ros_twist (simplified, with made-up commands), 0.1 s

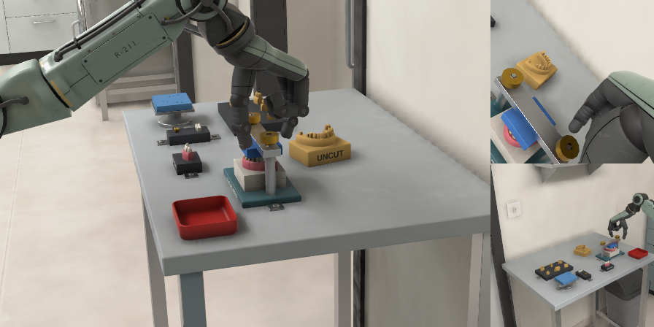R 743 -36 114, 0 0 -100, 98 21 0, 38, tips 20 12 149, 20 87 150, 8 52 89, -13 48 80. Camera 296 -1141 495, 32 88 -34, 93 -36 -4

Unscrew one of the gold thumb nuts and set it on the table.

twist: {linear: {x: -0.007, y: -0.009, z: 0.007}, angular: {x: 0.01, y: -0.02, z: -0.09}}
gripper: {position: 0.037}
thumb: {thumb_x: -0.003, thumb_y: -0.045, thumb_z: -0.010}
index: {index_x: 0.001, index_y: -0.013, index_z: 0.000}
middle: {middle_x: 0.000, middle_y: 0.000, middle_z: 0.000}
ring: {ring_x: 0.000, ring_y: 0.000, ring_z: 0.000}
